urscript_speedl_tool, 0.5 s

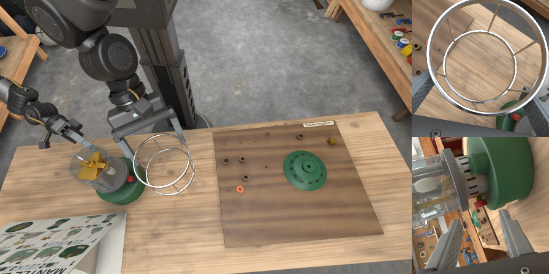R -445 614 281, 81 31 -50, -26 95 17, 46. L -136 416 181, 22 86 -45, -90 0 -44, 105. Base. Camera 735, -6 89 45, 100 6 0

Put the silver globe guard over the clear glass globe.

speedl(in_tool([0.000, 0.000, 0.000, 0.00, 0.00, 0.00]), a=5) # right
rq_move(149) # right
speedl(in_tool([-0.078, 0.224, -0.169, -0.05, 0.00, 0.07]), a=5) # left
rq_move(34) # left
set_base([0.000, 0.000, 0.000])
